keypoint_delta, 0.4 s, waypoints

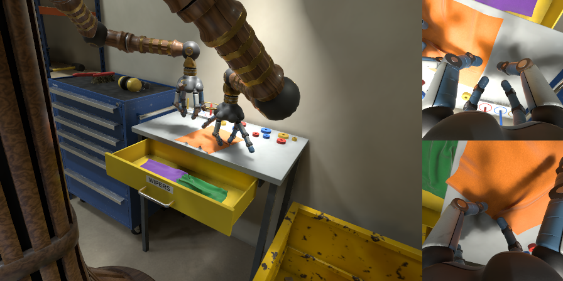R 101 457 1022, -1 100 1, 72 0 69, 37, tips 0 -28 179, 146 0 157, 0 29 179, -146 0 157. L -73 384 1151, 3 100 -5, -87 0 -49, 34, tips 0 27 179, 45 0 179, 0 -27 179, -45 0 179. Base. Camera 1342, 3 41 91, 100 -8 0

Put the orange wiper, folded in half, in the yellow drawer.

R500506500504500503497499497t500500500i499500500m500500500r499500500 L500500500496500498504500502t500500500i500500500m500500500r500500501 B500500500
